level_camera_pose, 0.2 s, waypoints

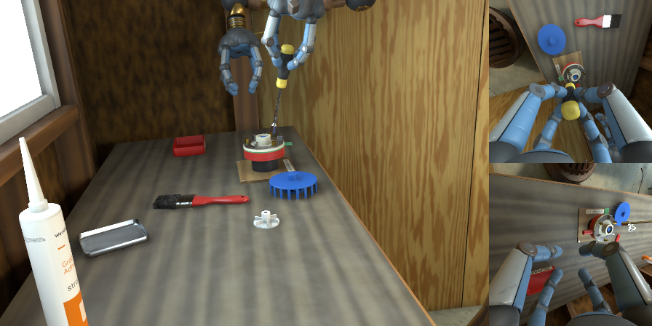R -25 240 1415, 3 90 -42, -65 -31 -69, 53, tips 0 -36 178, 37 0 179, 0 36 179, -36 0 179. L 87 135 1129, -22 95 20, -81 -6 -59, 25, tips 0 22 177, 23 0 178, 1 -23 177, -23 0 177. Base. Camera 1383, -3 32 95, 100 9 0
R494560604503590458435469431053t500500500i500500500m500500500r500500500 L522534532478595520419494441025t500500500i500500500m500500500r500500500 B500500500

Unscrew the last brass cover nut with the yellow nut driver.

R494560604503591458435469431053 L523535531478595520404482479011t500484491i470502481m499525485r529499482
